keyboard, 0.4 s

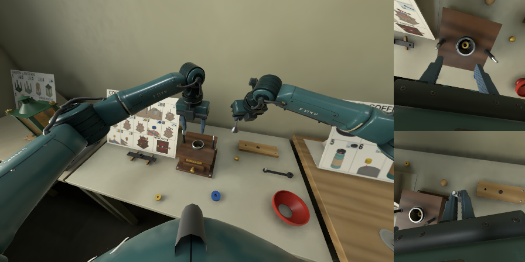R 177 327 459, -7 84 54, 99 0 13, 9. L -14 340 403, 0 100 3, 97 1 -25, 63. Base. Head -2 41. Camera 557, 0 66 75, 100 0 0

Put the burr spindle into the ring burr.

R> a67 r57 s21 l1 x9 L> a82 r16 s32 i9 q4 l2
